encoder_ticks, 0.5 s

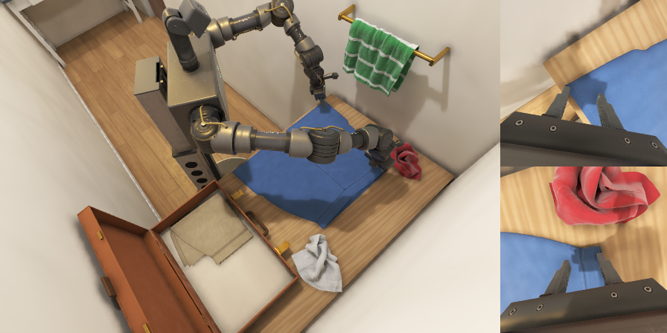R joints 90 23 -125 46 -46 22 -83, 726 -328 823, 23 14 -96, 49 -87 0, 50. L joints 96 9 -125 86 -48 -8 -28, 612 91 826, 30 -8 -95, -27 -96 0, 50. Torso joints 714. Base. Camera 226 -835 1927, -4 50 -87, 98 -16 -14
3067,2305,623,2575,1530,2303,1102,50,3145,2151,624,3030,1502,1962,1730,50,714,0,0,2048

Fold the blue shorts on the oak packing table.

3044,2285,612,2528,1546,2322,1094,50,3110,2155,643,2998,1498,1948,1698,50,713,0,0,2048
